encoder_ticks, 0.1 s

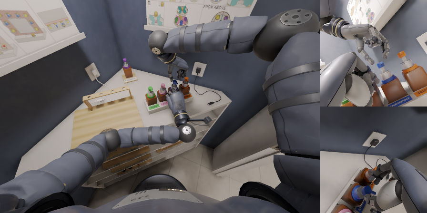R joints 111 12 -113 81 -95 99 -52, 594 -105 1039, 0 0 -100, 43 -90 0, 30, tips 15 25 125, 23 69 126, 6 69 125, -10 40 65, -21 39 59. L joints 45 -2 -85 96 -52 -100 86, 528 -99 985, 86 7 -51, -49 -16 -85, 0, tips 21 -44 80, 18 -48 124, 6 -44 74, -10 -41 66, -22 -39 60. Torso joints 689. Camera 126 -4 1394, 62 -3 -78, -4 -100 0
3315,2186,761,2975,966,3175,1455,30,15,25,125,23,69,126,6,69,125,-10,40,65,-21,39,59,2563,2027,1079,3143,1452,910,3024,0,21,-44,80,18,-48,124,6,-44,74,-10,-41,66,-22,-39,60,689

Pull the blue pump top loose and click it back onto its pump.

3321,2201,761,3007,945,3148,1418,30,15,24,125,23,69,125,6,69,125,-10,40,66,-21,39,59,2563,2027,1078,3142,1451,910,3024,0,21,-44,80,17,-47,124,6,-43,75,-10,-40,67,-22,-39,59,689
